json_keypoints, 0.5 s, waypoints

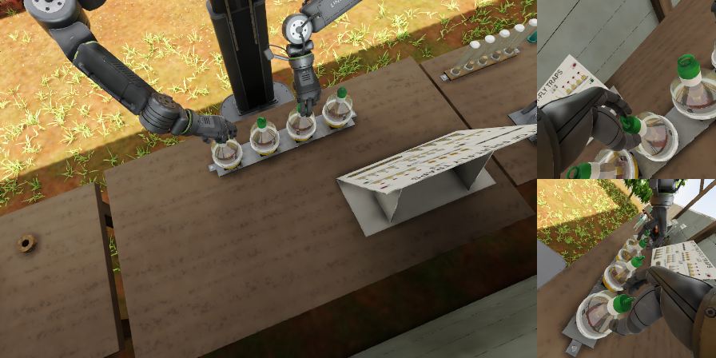R 504 -236 153, 0 0 -100, 7 100 0, 52, tips 12 6 104, 20 72 105, 5 72 105, -8 33 55, -18 32 50. L 504 14 154, 1 0 -100, -99 10 -1, 34, tips 13 -16 104, 19 -63 105, 6 -62 105, -8 -33 55, -18 -33 50. Base. Camera 957 -201 841, -38 6 -92, 35 93 -8
{"right": {"points": [503.6, -235.5, 273.3, 501.0, -272.2, 153.5, 506.1, -199.9, 153.2], "thumb": [12.2, 6.5, 103.9], "index": [19.8, 71.5, 105.1], "middle": [4.9, 71.5, 105.2], "ring": [-8.0, 33.3, 54.9], "little": [-18.2, 32.4, 50.0]}, "left": {"points": [502.7, 14.0, 274.3, 476.6, 16.9, 154.1, 530.7, 11.4, 154.5], "thumb": [12.8, -15.7, 104.3], "index": [19.4, -63.0, 105.0], "middle": [5.5, -62.3, 105.5], "ring": [-7.9, -33.3, 55.1], "little": [-18.2, -32.9, 49.6]}, "base": [0.0, 0.0, 0.000]}

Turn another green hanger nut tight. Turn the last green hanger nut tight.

{"right": {"points": [503.0, -234.7, 272.8, 500.5, -271.5, 153.0, 505.7, -199.2, 152.6], "thumb": [11.7, 6.9, 103.9], "index": [19.8, 71.8, 105.1], "middle": [4.9, 71.9, 105.2], "ring": [-8.0, 33.3, 55.1], "little": [-17.9, 32.5, 49.4]}, "left": {"points": [503.3, 14.2, 273.3, 482.5, 17.0, 153.4, 523.8, 11.7, 153.3], "thumb": [12.8, -24.8, 104.3], "index": [19.4, -54.5, 105.0], "middle": [5.5, -57.2, 105.4], "ring": [-8.0, -33.3, 54.5], "little": [-18.0, -32.9, 49.0]}, "base": [0.2, 0.0, 0.000]}
